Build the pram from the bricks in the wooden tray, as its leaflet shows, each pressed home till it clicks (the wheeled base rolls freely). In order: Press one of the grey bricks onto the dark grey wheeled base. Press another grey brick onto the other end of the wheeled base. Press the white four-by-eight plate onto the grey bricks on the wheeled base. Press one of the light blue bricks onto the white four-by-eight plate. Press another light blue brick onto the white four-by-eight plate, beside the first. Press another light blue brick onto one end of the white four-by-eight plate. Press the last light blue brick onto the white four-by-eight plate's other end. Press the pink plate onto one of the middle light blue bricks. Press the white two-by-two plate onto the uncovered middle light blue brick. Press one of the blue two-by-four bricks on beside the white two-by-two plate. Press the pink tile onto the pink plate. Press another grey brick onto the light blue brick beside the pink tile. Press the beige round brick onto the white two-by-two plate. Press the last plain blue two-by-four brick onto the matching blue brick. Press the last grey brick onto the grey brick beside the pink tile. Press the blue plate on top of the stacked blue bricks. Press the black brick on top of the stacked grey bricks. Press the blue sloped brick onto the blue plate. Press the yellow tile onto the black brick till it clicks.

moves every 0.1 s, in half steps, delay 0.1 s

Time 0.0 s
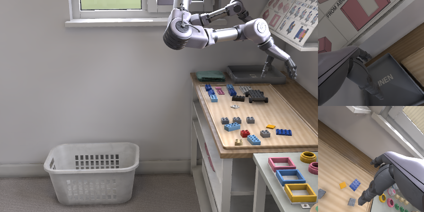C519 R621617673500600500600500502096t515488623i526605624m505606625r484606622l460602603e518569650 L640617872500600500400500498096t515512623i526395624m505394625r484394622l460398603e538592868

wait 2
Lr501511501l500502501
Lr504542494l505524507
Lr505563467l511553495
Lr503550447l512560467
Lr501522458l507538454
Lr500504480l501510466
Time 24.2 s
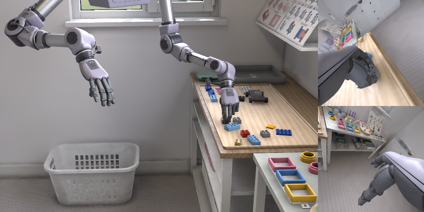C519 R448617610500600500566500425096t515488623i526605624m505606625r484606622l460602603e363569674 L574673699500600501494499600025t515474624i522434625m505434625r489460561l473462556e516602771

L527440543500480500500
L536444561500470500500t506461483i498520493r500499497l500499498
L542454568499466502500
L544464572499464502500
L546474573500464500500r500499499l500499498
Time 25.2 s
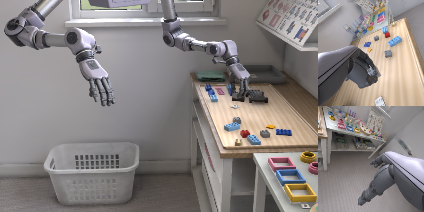C519 R448617610500600500566500425096t515488623i526605624m505606625r484606622l460602603e363569674 L594653730500600500443500582025t515474624i522434625m505434625r488458556l472460551e520598804

L546494573500464500500
L546496573501464498500
L543500571501464498500
L542504573500464500500
L545504574500464500500
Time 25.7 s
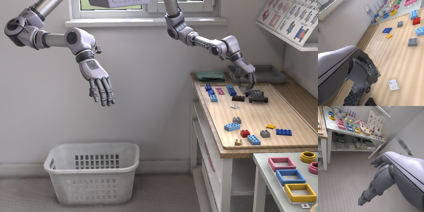C519 R448617610500600500566500425096t515488623i526605624m505606625r484606622l460602603e363569674 L605652750500600500419500559025t515475624i522434625m505434625r488457556l472460550e527591819

L545506574503464499500
L544508572501462498500
L543512571500464500500
L543516574500464500500
L543520569501464498500
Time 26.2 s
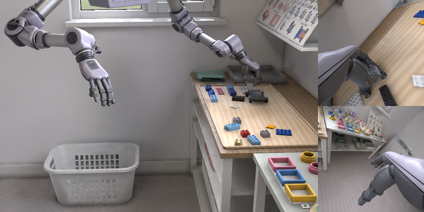C519 R448617610500600500566500425096t515488623i526605624m505606625r484606622l460602603e363569674 L618654770499600500404500529025t515475624i522434625m505434625r488457556l472460550e533584827

L540528567503466499500
L535532556502472501500
L522532536500482500500
L510526516501492498500
hold
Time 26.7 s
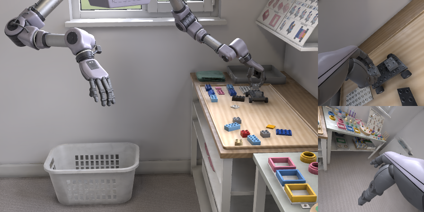C519 R448617610500600500566500425096t515488623i526605624m505606625r484606622l460602603e363569674 L627661785499600499400499502025t515475624i522434625m505434625r488457556l472460550e537584825

hold
hold
hold
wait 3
L500506500498502499500
L500510500496504498500
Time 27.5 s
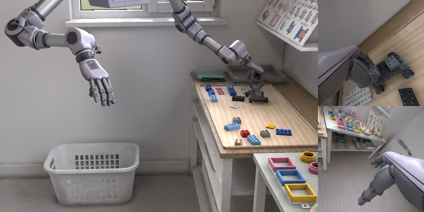C519 R448617610500600500566500425096t515488623i526605624m505606625r484606622l460602603e363569674 L628663786500600500400500501025t515475624i522434625m505434625r488457556l472460550e536585824

L500510500
L500508500
L502508501
L502508501
L497512501
